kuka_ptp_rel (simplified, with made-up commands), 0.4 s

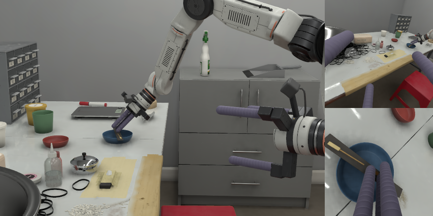R joints 124 47 -42 83 -89 50 125, 499 -799 49, 69 -17 -70, 68 -17 71, 12. L joints 124 67 35 123 61 -30 59, 574 106 298, 42 -90 -7, -84 -42 34, 116. Torso joints 767. Camera 1077 820 544, -42 -88 -24, -90 43 0

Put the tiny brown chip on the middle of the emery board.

R: PTP_REL {A1 -0.15, A2 0.10, A3 0.04, A4 -0.13, A5 -0.09, A6 0.04, A7 0.08}
R: GRIP(15.3)
